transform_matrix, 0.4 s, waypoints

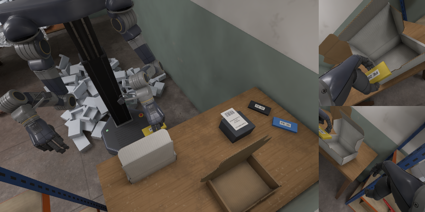R 446 -255 1033, 15 13 -98, 95 24 18, 46, tips 15 16 124, 23 77 125, 6 78 125, -10 40 66, -21 39 59. L 527 124 960, 5 1 -100, -100 -2 -5, 45, tips 16 -16 124, 23 -76 126, 6 -76 125, -10 -41 63, -21 -40 57. Base. Camera 913 18 1643, -57 22 -79, 45 89 -8
right matrix: -0.258 0.955 0.148 0.446 0.962 0.240 0.128 -0.255 0.086 0.176 -0.981 1.033; gripper: 0.046; thumb: 0.015 0.016 0.124; index: 0.023 0.077 0.125; middle: 0.006 0.078 0.125; ring: -0.010 0.040 0.066; little: -0.021 0.039 0.059
left matrix: 0.017 -0.999 0.049 0.527 -1.000 -0.016 0.008 0.124 -0.007 -0.049 -0.999 0.960; gripper: 0.045; thumb: 0.016 -0.016 0.124; index: 0.023 -0.076 0.126; middle: 0.006 -0.076 0.125; ring: -0.010 -0.041 0.063; little: -0.021 -0.040 0.057
base: 0.000 0.000 0.000

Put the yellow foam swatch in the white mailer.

right matrix: -0.258 0.955 0.148 0.447 0.962 0.240 0.128 -0.256 0.087 0.175 -0.981 1.032; gripper: 0.047; ring: -0.010 0.040 0.065
left matrix: -0.007 -0.999 0.034 0.581 -1.000 0.007 0.004 0.048 -0.004 -0.034 -0.999 0.924; gripper: 0.029; thumb: 0.016 -0.023 0.123; index: 0.023 -0.073 0.125; middle: 0.006 -0.072 0.125; ring: -0.010 -0.041 0.060; little: -0.021 -0.041 0.054
